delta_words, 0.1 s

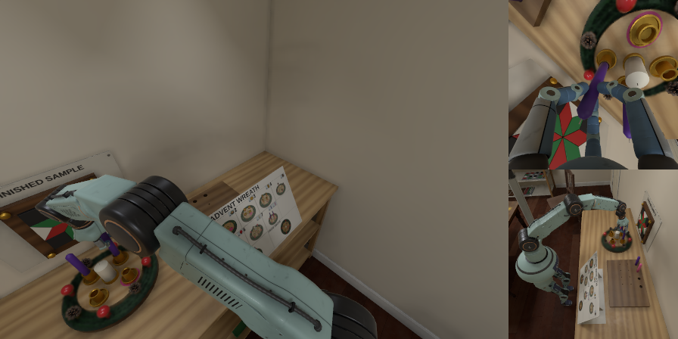R -524 604 400, -17 96 24, -45 14 -88, 16, tips 0 -16 146, 13 8 146, -14 8 146. Base. Camera 782, 0 60 80, 100 0 0

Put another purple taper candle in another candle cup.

R down 3 close 15t500511495i486493493m513491492 B500500500
